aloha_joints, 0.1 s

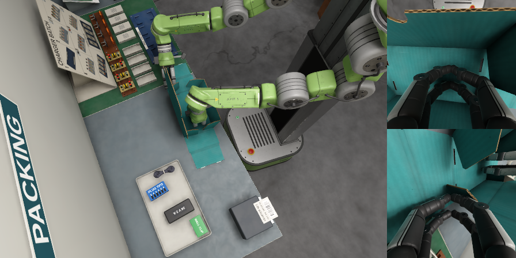R joints 16 9 34 40 80 -109 -70, 554 -149 849, 11 70 -70, 3 70 71, 0, tips 18 -7 146, 18 6 146, -18 6 146, -18 -7 146. L joints -17 -13 68 32 38 -103 -39, 486 42 836, 0 -12 -99, -4 99 -12, 0, tips 19 3 144, 18 -6 145, -18 -7 145, -18 2 145. Torso joints 780. Base. Camera 609 471 1886, -9 -35 -93, -96 29 -2
[-0.301, -0.222, 1.187, 0.557, 0.672, -1.793, -0.675, 0.00, 0.019, 0.003, 0.144, 0.018, -0.006, 0.145, -0.018, -0.007, 0.145, -0.018, 0.002, 0.145, 0.277, 0.155, 0.585, 0.703, 1.395, -1.903, -1.218, 0.00, 0.018, -0.007, 0.146, 0.018, 0.006, 0.146, -0.018, 0.006, 0.146, -0.018, -0.007, 0.146, 0.780, 0.000, 0.000, 0.000]

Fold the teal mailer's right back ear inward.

[-0.302, -0.213, 1.160, 0.553, 0.659, -1.762, -0.688, 0.00, 0.018, -0.022, 0.128, 0.018, 0.033, 0.117, -0.018, 0.031, 0.118, -0.018, -0.033, 0.118, 0.191, 0.106, 0.657, 0.723, 1.344, -1.966, -1.088, 0.00, 0.018, -0.004, 0.145, 0.018, 0.002, 0.145, -0.018, 0.002, 0.144, -0.018, -0.004, 0.144, 0.779, 0.000, 0.000, 0.000]
